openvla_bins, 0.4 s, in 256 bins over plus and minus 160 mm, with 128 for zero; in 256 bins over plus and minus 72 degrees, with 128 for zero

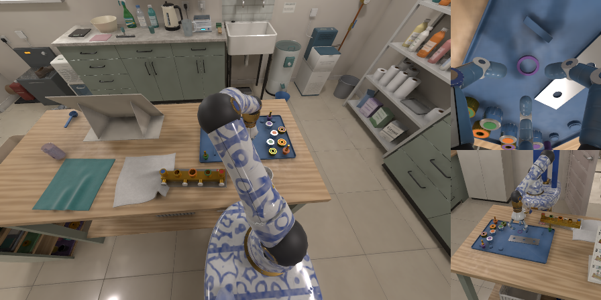R 107 -31 848, 0 59 81, -17 -80 58, 52, tips 0 -34 135, 29 17 135, -29 17 134. Base. Head -4 54. Camera 1587, 0 -59 -81

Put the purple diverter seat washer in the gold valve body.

127 140 145 128 128 128 77 128 129 128 126 127 127 130 127 127 128 128 128 128 128
